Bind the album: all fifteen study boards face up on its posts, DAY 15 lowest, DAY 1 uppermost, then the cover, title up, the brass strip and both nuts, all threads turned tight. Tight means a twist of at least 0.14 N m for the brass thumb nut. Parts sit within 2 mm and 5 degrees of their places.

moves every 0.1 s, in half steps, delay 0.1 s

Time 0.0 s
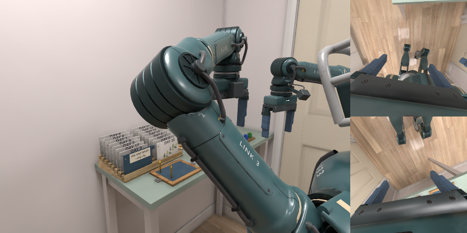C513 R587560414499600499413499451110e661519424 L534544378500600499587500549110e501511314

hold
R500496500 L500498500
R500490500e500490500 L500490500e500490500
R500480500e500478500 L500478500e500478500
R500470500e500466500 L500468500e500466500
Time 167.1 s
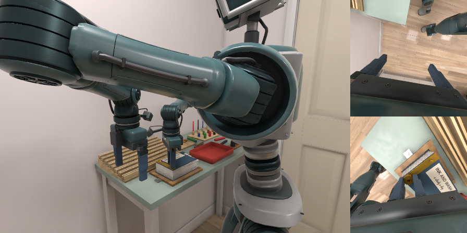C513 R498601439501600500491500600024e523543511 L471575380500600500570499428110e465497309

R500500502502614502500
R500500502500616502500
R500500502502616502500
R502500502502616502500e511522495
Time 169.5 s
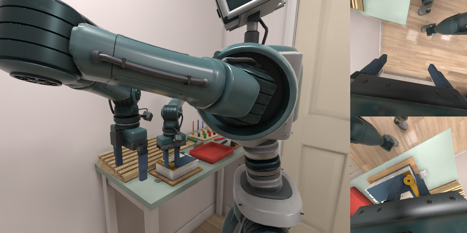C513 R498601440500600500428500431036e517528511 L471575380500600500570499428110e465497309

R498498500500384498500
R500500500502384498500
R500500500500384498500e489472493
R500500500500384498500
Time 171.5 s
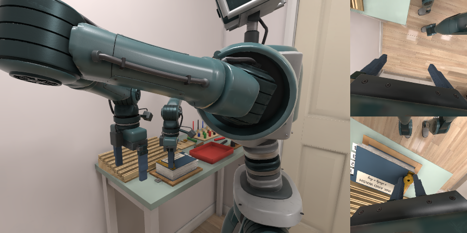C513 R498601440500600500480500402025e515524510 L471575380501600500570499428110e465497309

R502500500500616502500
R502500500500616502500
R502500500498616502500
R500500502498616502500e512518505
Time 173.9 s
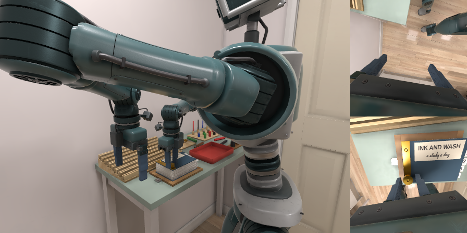C513 R498601440500600500539500592036e525545511 L471575380500600500570499428110e465496309

R500500500500386498500
R500500500500384498500
R500500500500384498500e486470503
R500498500500384498500
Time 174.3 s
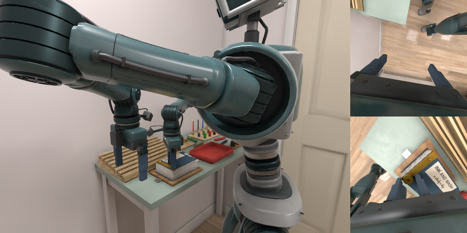C513 R498601440500600500454499589036e522539511 L471575380500600500570499428110e465497309

R500498498500386498500
R498500498500386498500
R498500500500384498500
R500500500500384498500
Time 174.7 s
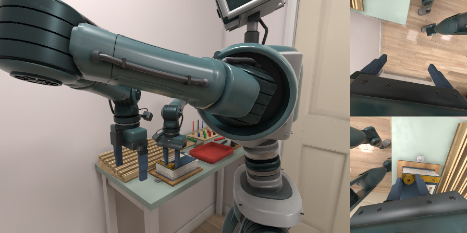C513 R498601440500600500403500522036e520534511 L471575380500600500570499428110e465497309

R500500500500384498500e488470499
R500500500500386498500
R500500500500384498500
R500500500500384498500
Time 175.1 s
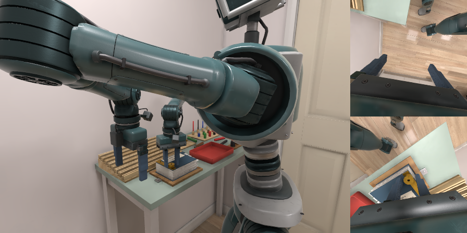C513 R498601440500600500421500439036e517529511 L471575380500600500570499428110e465497309

R500500500502384498500
R500500500502386498500
R500500500500384498500e489472493
R500500500500384498500
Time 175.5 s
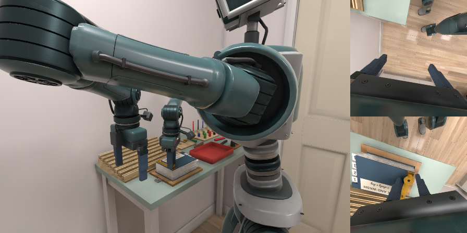C513 R498601440500600500496500400036e515524510 L471575380500600500570499428110e465497309

R500498500500384498500
R500498500500384498500
R500500500500384498500
R500500500500392498500
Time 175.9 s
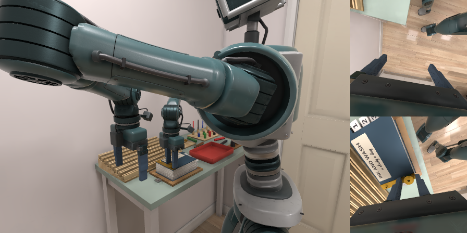C513 R498601440500600500574500433036e513519509 L471575380500600500570499428110e465497309

R500500500500432500500
R500500500
hold
R500500500502500500500
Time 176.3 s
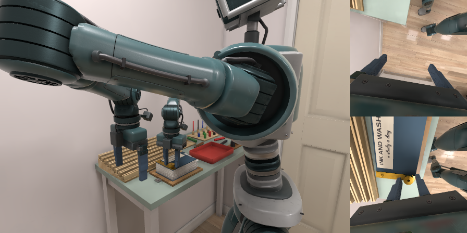C513 R498601440500600500591500458036e513517509 L471575380500600500570499428110e465497309

hold
hold
R500502500500500500481
R500502500500508500500e496496496
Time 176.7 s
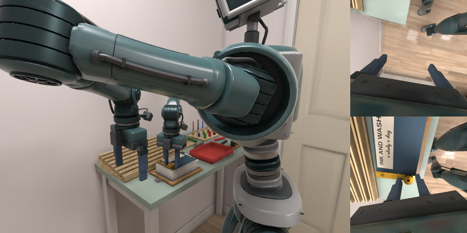C513 R498601440500600501591501458035e512517508 L471575380500600500570499428110e465497309

R500502500498546500500
R498500500498588502500
R500500500500606502500
R500500500500610502500
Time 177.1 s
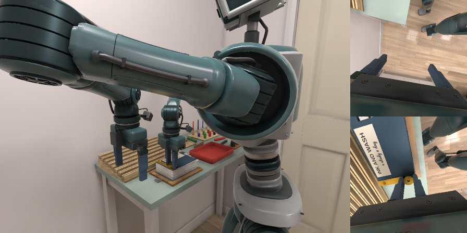C513 R498601440500600500564500423024e513519509 L471575380500600500570499428110e465497309

R500500500500612502500
R500500500500610502490e508520505
R500500502500610502500
R500500502500612502500
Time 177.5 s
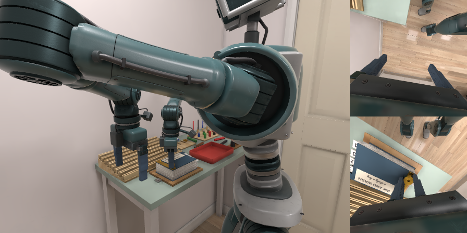C513 R498601440500600500475500403023e515525510 L471575380501600500570499428110e465497309

R500500502500612502500
R500500502500610502500
R500500502500610502500e510518503
R500500502500606504500
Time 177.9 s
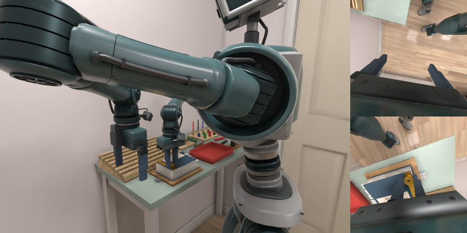C513 R498601440501600500412501453023e518530511 L471575380500600500570499428110e465496309

R500500502500582504500
R500500502500552502500
R500500502502538500500
R502500502502536502500
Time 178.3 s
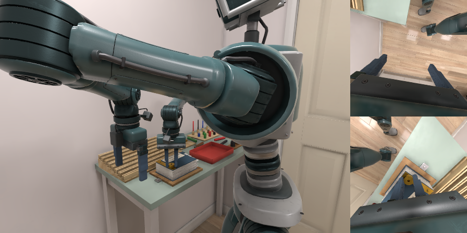C513 R498601440501600500400501499023e519533511 L471575380500600500570499428110e465496309

R502500502500536502500
R502500502500542500500
R502500502500568502500
R502500502500594502500e506514499
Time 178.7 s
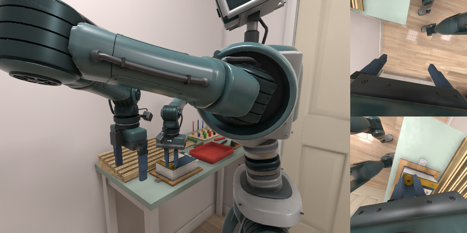C513 R498601439500600500407500537023e520536511 L471575380501600500570499428110e465496309

R502500502502606502500
R502500502502610502500
R502500502500612502500
R500500500500458500500
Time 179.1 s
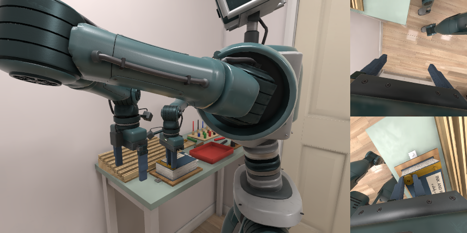C513 R498601440500600500453500588024e522539511 L471575380501600500570499428110e465497309

R500500498500410498490
R498500498500444498490
R500500498500490500490
hold
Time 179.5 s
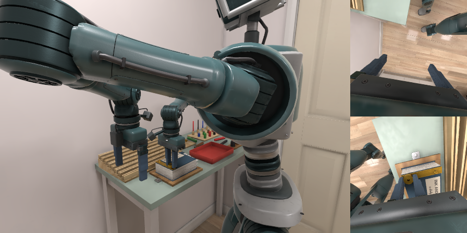C513 R498601440500600500430500571023e522539511 L471575380500600500570499428110e465497309

R500500498500510500500
R500500498500526502500
R500500500500538502500
R500500500500544500500
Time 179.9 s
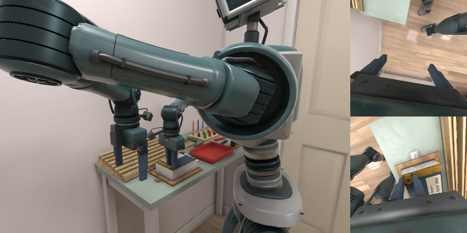C513 R498601440500600500439500579023e522539511 L471575380500600500570499428110e465497309

R500500500500534500500
R500500500500518500500e498496500
hold
R500500500500502500500
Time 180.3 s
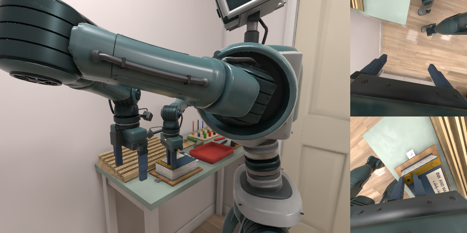C513 R498601440500600500455500589024e522540511 L471575380500600500570499428110e465496309

hold
hold
R500500500500510500500
R500500500500520500500
R500500500500526500500
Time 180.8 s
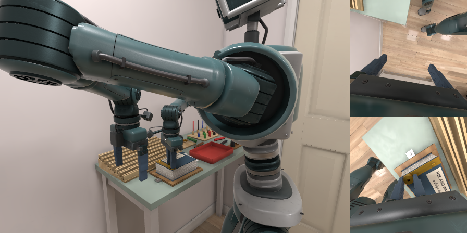C513 R498601440500600500461500592025e522540511 L471575380500600500570499428110e465497309

R500500500500524500500
R500500500500516500500
hold
hold
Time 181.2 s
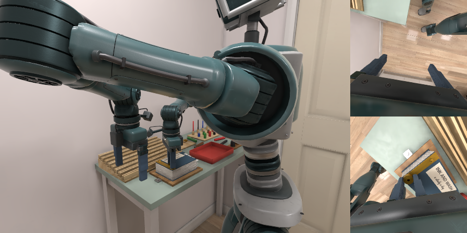C513 R498601440500600500471501596025e523541511 L471575380500600500570499428110e465497309

R500500500500500502517
hold
hold
hold
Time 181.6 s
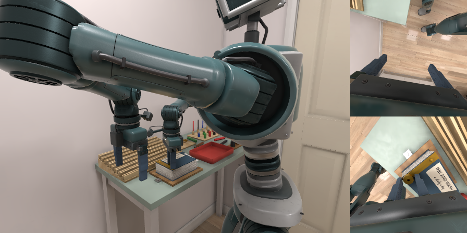C513 R498601440500600499471500596038e523541511 L471575380500600500570499428110e465497309

hold
hold
R500494500
R500470504
R497444514
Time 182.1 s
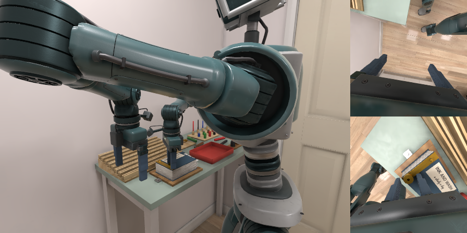C513 R498598440500600499471500596042e523540512 L471575380500600500570499428110e465497309

R487442553500496498500
R477454594502490498500
R477474620500488500500
R484492629500486500500
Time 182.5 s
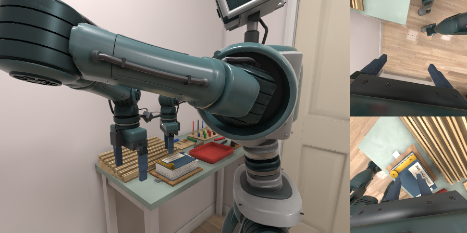C513 R494589458500600500466500594042e535531521 L471575380500600500570499428110e465497309

R501498637502486500500
R518498632500484500500
R528500633500484500500
R534502630500484498500
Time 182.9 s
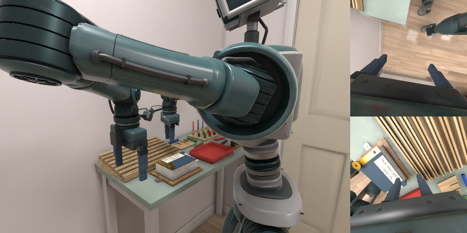C513 R497588487499600500456500590042e560524528 L471575380500600500570499428110e465497309

R540500630500484498500
R542500628500484500500
R542500627502484500500
R542504627502486498500
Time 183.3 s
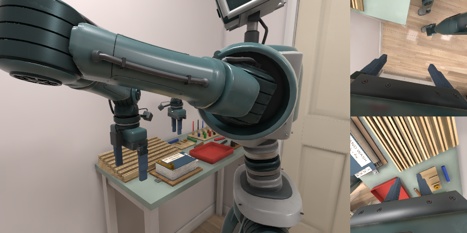C513 R506588516499600500446500584042e579518527 L471575380500600500570499428110e465497309

R541516624500486500500
R539534618500484500500
R535558600500486500500
R527572581500490500500
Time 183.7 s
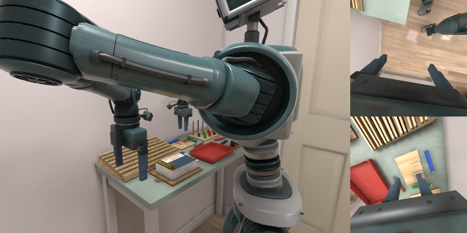C513 R515596542499600500437500578042e585516526 L471575380500600500570499428110e465497309

R517562554
R509542529502496500500
R503520512
R500506502
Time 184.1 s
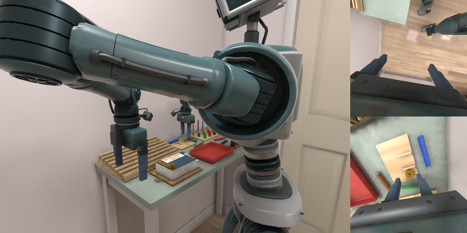C513 R517606550499600500435499576042e582518527 L471575380500600500570499428110e465497309

hold
hold
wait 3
R498514500
R496530502498500498500
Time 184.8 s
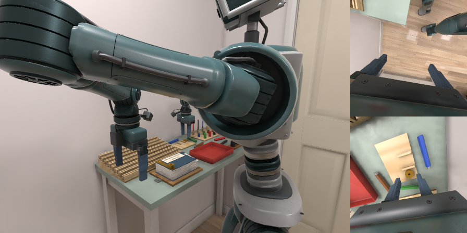C513 R517606550499600501435499576042e582519527 L471575380500600500570499428110e465497309

R496534502
R498530502
R500524500
R500516498500500500478
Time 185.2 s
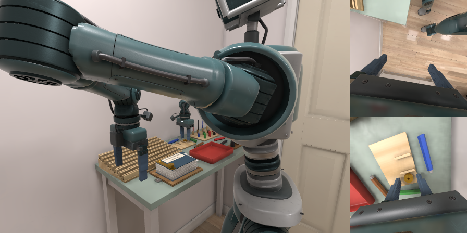C513 R517612550500600500435500576042e579521527 L471575380500600500570499428110e465497309

R500508500
hold
hold
hold
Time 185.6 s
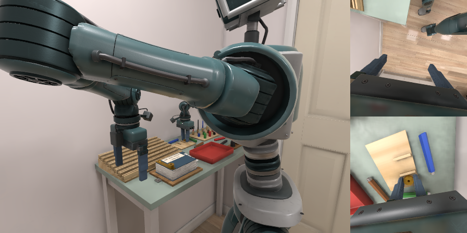C513 R517615550500600500435501576025e578522527 L471575380500600500570499428110e465497309

hold
R500496500500500500492
R498470498500498500500
R497440492500492500500
R489414469500472500500
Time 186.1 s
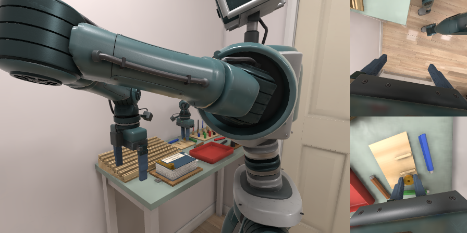C513 R516608549500600500433500574025e580519527 L471575380500600500570499428110e465497309

R481402444500450500500
R473412423500430500500
R470438409498416498500
R467468401498408498500
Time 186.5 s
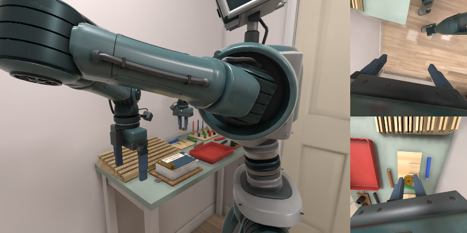C513 R511590533500600500406500533025e584516526 L471575380500600500570499428110e465497309

R464490396498406500500
R465500398498408500500
R465500398498406500500e449512507 Le500502500
R465500398498406500500
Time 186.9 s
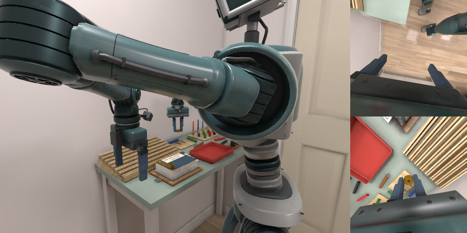C513 R503589511500600500408500462025e575519528 L471575380500600500570499428110e465497309

R465498400500408500500
R467502399500408498500
R466502396498406498500
R467500399498408500500e411518488
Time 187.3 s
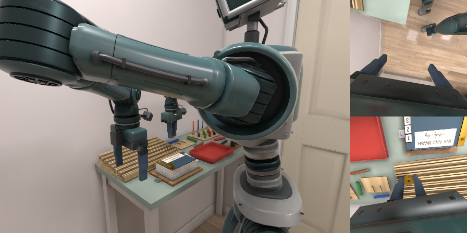C513 R496588488501600500455500411025e559524528 L471575380500600500570499428110e465497309

R467500399498408500500e407510483
R468500397498408500500e404516475
R469502399500408500500e403514467
R473508403500412500500e405514459
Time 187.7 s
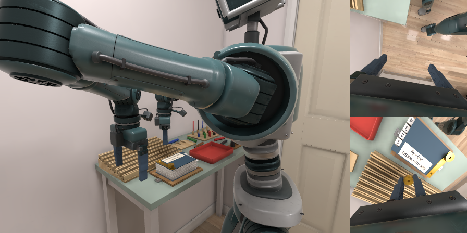C513 R489589466500600500524500403025e537527523 L471575380500600500570499428110e465497309

R474512413500422500500
R482518438498444500500
R489520463498466500500
R496512484500484500500
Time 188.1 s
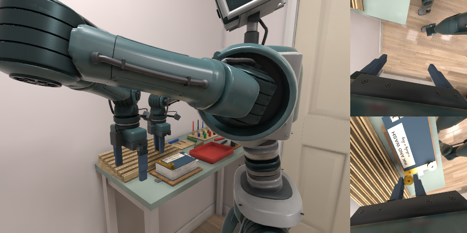C513 R485592451500600500564500423025e524530515 L471575380500600500570499428110e465497309

hold
hold
hold
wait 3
R505510507
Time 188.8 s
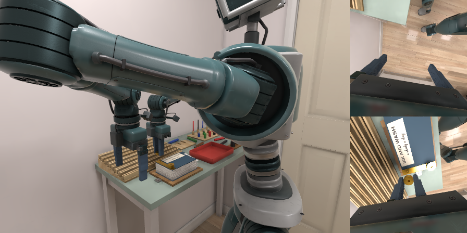C513 R484593451500600500566500424025e523530515 L471575380500600500570499428110e465497309

R509520511
R507524509
R502522502
R500520500
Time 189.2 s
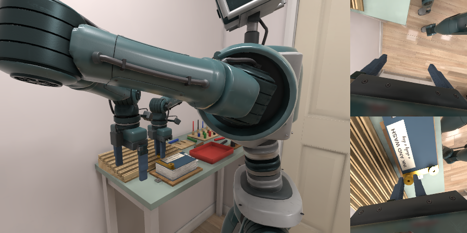C513 R486597452500600500565500424025e525532516 L471575380500600500570499428110e465497309

R500516500
R500514500
R500512500
R500508500
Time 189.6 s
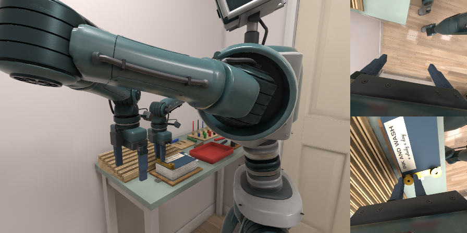C513 R486600452500600500566500424025e525533515 L471575380500600500570499428110e465497309

hold
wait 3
R502502500500548500500
R502502500500596500500
R500502500500614502500
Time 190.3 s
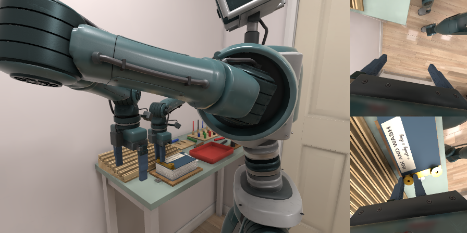C513 R486600452500600500545500411025e526535515 L471575380500600500570499428110e465497309

R500502500500614502500
R500502500500616502500
R500502502500616502500
R502502502500614502500
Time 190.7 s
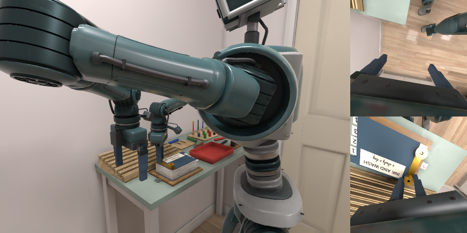C513 R486600452500600500462500408025e527539515 L471575380500600500570499428110e465497309

R502502502502616500500
R502502502502614500500
R502502502500614502500
R502502502500616502500
